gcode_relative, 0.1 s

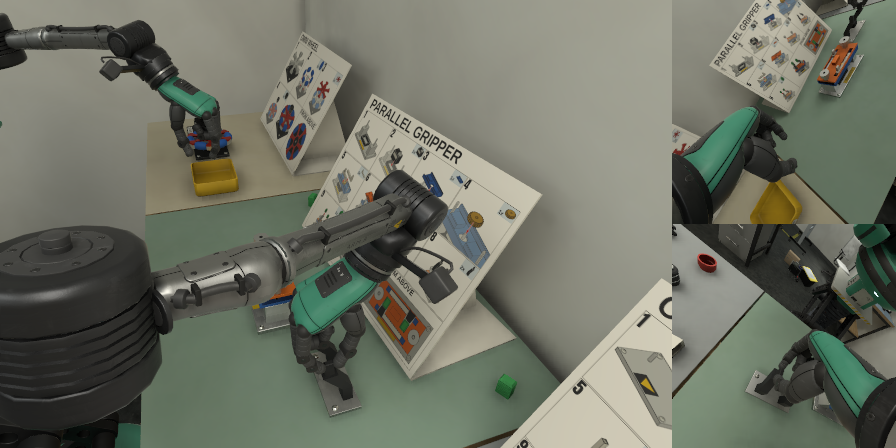R 519 -227 897, 4 -1 -100, -100 -1 -4, 2, tips 16 34 122, 17 58 123, 6 43 73, -10 40 65, -21 39 58. L 416 263 982, 1 0 -100, -87 49 -1, 20, tips 15 -22 124, 15 -71 125, 6 -43 74, -9 -40 66, -21 -39 59. Base. Camera 406 -577 1342, 27 79 -55, 95 -31 2

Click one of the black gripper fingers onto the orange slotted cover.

T1 G91 G1 X0.0 Y0.0 Z0.0 A0.0 B0.0 C0.0 S8.1
T1 M100 (thumb) -0.8 -13.9 4.3
T1 M100 (index) -2.6 16.0 4.2
T1 M100 (middle) 0.0 -0.3 2.4
T1 M100 (ring) 0.1 0.4 1.4
T1 M100 (little) -0.6 -0.1 1.7
T2 G91 G1 X0.0 Y0.0 Z0.0 A0.0 B0.0 C0.0 S19.4
